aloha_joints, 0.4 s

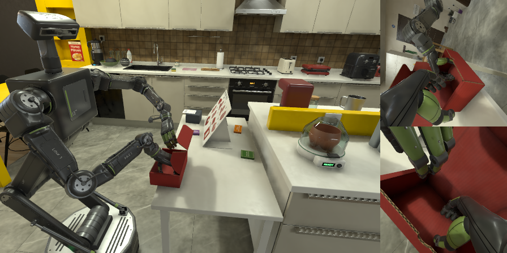R joints 36 16 -58 97 11 -77 49, 484 -7 757, 0 1 -100, 98 19 1, 48, tips 14 14 124, 22 77 126, 4 77 125, -12 77 121, -27 80 109. L joints 67 56 -90 103 -71 26 97, 485 132 836, 50 -20 -84, 13 98 -16, 55, tips 15 -12 124, 21 -82 125, 4 -82 125, -13 -83 122, -28 -86 110. Torso joints 394. Base. Camera 630 -802 1394, -5 90 -43, 100 7 2
[1.169, 0.980, -1.570, 1.792, -1.241, 0.449, 1.694, 0.58, 0.015, -0.012, 0.124, 0.021, -0.082, 0.125, 0.004, -0.082, 0.125, -0.013, -0.083, 0.122, -0.028, -0.086, 0.110, 0.621, 0.271, -1.019, 1.685, 0.189, -1.343, 0.860, 0.50, 0.014, 0.014, 0.124, 0.022, 0.077, 0.126, 0.004, 0.077, 0.125, -0.012, 0.077, 0.121, -0.027, 0.080, 0.109, 0.394, 0.000, 0.000, 0.000]

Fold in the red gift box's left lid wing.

[1.244, 0.985, -1.581, 1.715, -1.138, 0.603, 1.923, 0.65, 0.015, -0.008, 0.124, 0.021, -0.085, 0.125, 0.004, -0.086, 0.125, -0.013, -0.087, 0.121, -0.027, -0.087, 0.109, 0.605, 0.270, -1.033, 1.658, 0.174, -1.322, 0.867, 0.35, 0.019, 0.020, 0.124, 0.021, 0.081, 0.126, 0.004, 0.078, 0.125, -0.012, 0.078, 0.121, -0.027, 0.080, 0.109, 0.393, 0.000, 0.000, 0.000]
